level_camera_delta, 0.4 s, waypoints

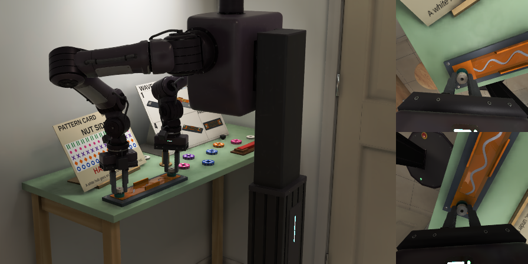R -90 690 2015, 0 100 0, -98 0 20, 25. L -247 691 1819, 0 100 -1, 90 0 44, 25. Base. Camera 732, 0 27 96, 100 0 0

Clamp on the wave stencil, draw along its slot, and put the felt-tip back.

R499500499499605500494 L499500502501605500494 B500500500
